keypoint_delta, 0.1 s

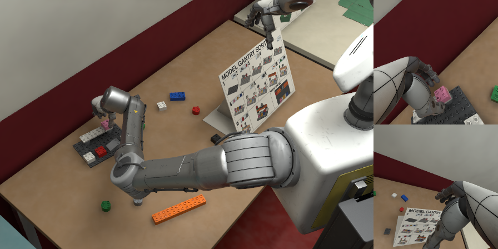R 278 805 1130, 0 100 0, -37 0 93, 104, tips 9 -10 133, 25 112 135, 7 113 135, -11 113 131. L -221 1234 1137, 0 100 1, 61 1 -79, 46, tips 14 -20 134, 26 -82 135, 6 -82 135, -11 -45 65. Base. Camera 1306, 5 74 67, 100 -7 0

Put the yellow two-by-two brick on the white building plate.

R500500500500500500500500500 L514463498497501505505501499t500500500i500500500m500501500r500501505 B500500500
